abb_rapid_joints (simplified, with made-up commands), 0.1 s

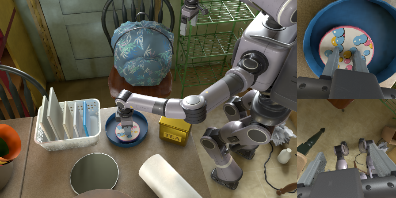R joints 102 0 -80 70 -82 104 -109, 448 26 992, 0 0 -100, 0 -100 0, 94. L joints 92 79 -106 70 95 -76 34, 399 608 788, 1 0 -100, 70 -72 0, 31. Torso joints 285. Camera -113 1125 1823, 40 -53 -75, -80 -60 -1
T_ROB_R: MoveAbsJ [101.8,0.1,-79.8,69.6,-82.2,103.5,-108.5], v10, fine, tool0;
T_ROB_R: g_MoveTo 94.0;
T_ROB_L: MoveAbsJ [91.7,79.1,-106.3,69.7,95.5,-76.1,34.2], v10, fine, tool0;
T_ROB_L: g_MoveTo 30.9;
Set_torso [285.1];

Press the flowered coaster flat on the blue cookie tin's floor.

T_ROB_R: MoveAbsJ [101.4,0.3,-80.0,70.1,-82.5,103.1,-108.3], v30, fine, tool0;
T_ROB_L: MoveAbsJ [94.0,78.3,-104.7,70.5,94.5,-79.7,35.9], v150, fine, tool0;
Set_torso [289.8];
